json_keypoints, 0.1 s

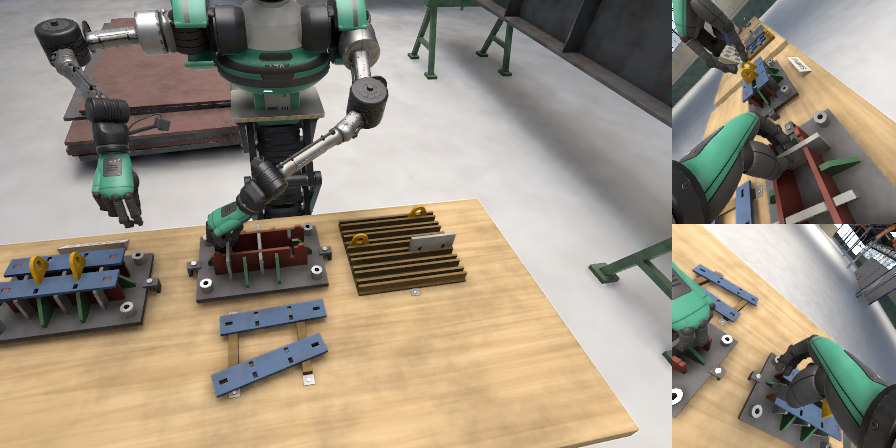R 472 -347 195, 0 0 -100, 100 1 0, 17, tips 15 31 125, 24 63 125, 6 63 125, -10 41 66, -21 39 59. L 476 -167 89, -2 -5 -100, -2 100 -4, 2, tips 15 -38 124, 24 -55 125, 7 -55 125, -10 -43 55, -22 -42 51. Base. Camera 1187 -68 794, -71 17 -68, 19 98 4
{"right": {"points": [471.9, -346.8, 315.2, 453.6, -347.4, 195.1, 491.0, -347.1, 195.2], "thumb": [15.3, 30.6, 124.6], "index": [24.1, 63.1, 125.4], "middle": [6.3, 63.0, 125.3], "ring": [-9.6, 40.6, 65.6], "little": [-21.5, 39.2, 59.2]}, "left": {"points": [478.2, -161.9, 208.5, 475.7, -156.2, 88.1, 476.1, -178.4, 89.1], "thumb": [15.0, -38.1, 123.9], "index": [24.0, -55.0, 125.3], "middle": [6.7, -55.4, 125.0], "ring": [-10.2, -43.0, 55.5], "little": [-22.0, -42.2, 50.6]}, "base": [0.0, 0.0, 0.000]}

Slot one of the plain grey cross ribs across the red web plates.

{"right": {"points": [471.4, -346.6, 315.5, 452.8, -347.2, 195.5, 490.8, -346.9, 195.6], "thumb": [15.4, 30.4, 124.6], "index": [24.1, 63.9, 125.4], "middle": [6.3, 63.1, 125.3], "ring": [-9.6, 40.6, 65.4], "little": [-21.2, 39.0, 58.6]}, "left": {"points": [478.1, -162.0, 206.1, 475.8, -157.5, 85.8, 476.2, -177.4, 86.7], "thumb": [17.6, -60.1, 114.9], "index": [21.5, -44.8, 121.2], "middle": [5.3, -44.7, 119.4], "ring": [-10.4, -43.2, 55.2], "little": [-21.5, -41.8, 51.0]}, "base": [0.0, -0.2, 0.000]}
